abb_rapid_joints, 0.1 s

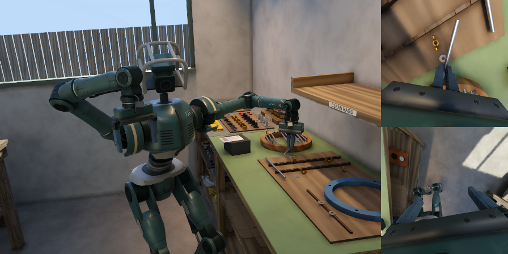R joints -14 133 38 94 -47 101 -152, 383 -323 315, 0 0 -100, 0 -100 0, 110. L joints 74 96 -70 102 -88 94 -64, 337 527 65, -1 1 -100, -94 -33 0, 7. Torso joints 319. Base. Camera 1218 -713 623, -78 56 -28, 60 80 -7
T_ROB_R: MoveAbsJ [-14.3,132.6,37.7,94.2,-46.8,101.0,-151.5], vmax, fine, tool0;
T_ROB_R: g_MoveTo 110.0;
T_ROB_L: MoveAbsJ [73.8,96.0,-70.1,102.4,-88.2,93.9,-64.1], vmax, fine, tool0;
T_ROB_L: g_MoveTo 7.0;
Set_torso [319.1];
Set_base [0.0,0.0,0.0];

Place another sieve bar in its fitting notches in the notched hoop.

T_ROB_R: MoveAbsJ [-14.3,132.6,37.7,94.2,-46.8,101.0,-151.6], vmax, fine, tool0;
T_ROB_L: MoveAbsJ [78.4,103.6,-75.3,102.9,-87.5,93.6,-62.1], vmax, fine, tool0;
T_ROB_L: g_MoveTo 0.0;
Set_base [0.2,-0.1,0.0];
